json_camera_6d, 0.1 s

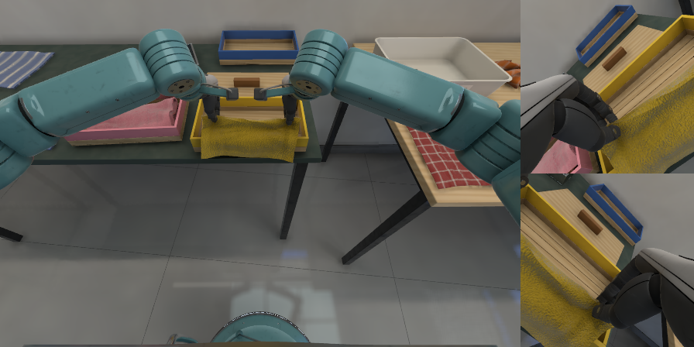R 69 -141 541, 0 54 84, 0 -84 54, 0, tips 14 35 124, 17 50 125, 4 50 123. L -115 -141 540, 0 54 84, 0 84 -54, 1, tips 17 -43 123, 21 -60 125, 4 -58 125. Base. Head 0 55. Camera 469, 0 -57 -82
{"right": {"position": [0.069, -0.141, 0.541], "rotation": [-1.000, 0.004, 0.000, -0.004, -0.841, 0.542], "gripper": 0.000, "thumb": [0.014, 0.035, 0.124], "index": [0.017, 0.050, 0.125], "middle": [0.004, 0.050, 0.123]}, "left": {"position": [-0.115, -0.141, 0.540], "rotation": [1.000, -0.003, 0.000, 0.002, 0.841, -0.541], "gripper": 0.001, "thumb": [0.017, -0.043, 0.123], "index": [0.021, -0.060, 0.125], "middle": [0.004, -0.058, 0.125]}, "base": [0.000, 0.000, 0.000], "head": [0.001, 0.958]}

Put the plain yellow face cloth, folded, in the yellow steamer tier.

{"right": {"position": [0.069, -0.152, 0.565], "rotation": [-1.000, 0.004, 0.000, -0.004, -0.854, 0.520], "gripper": 0.000, "thumb": [0.017, 0.054, 0.117], "index": [0.020, 0.035, 0.119], "middle": [0.004, 0.048, 0.122]}, "left": {"position": [-0.115, -0.151, 0.564], "rotation": [1.000, -0.003, 0.000, 0.002, 0.855, -0.519], "gripper": 0.000, "thumb": [0.017, -0.054, 0.118], "index": [0.020, -0.049, 0.121], "middle": [0.005, -0.053, 0.123]}, "base": [0.000, 0.000, 0.000], "head": [0.001, 0.958]}
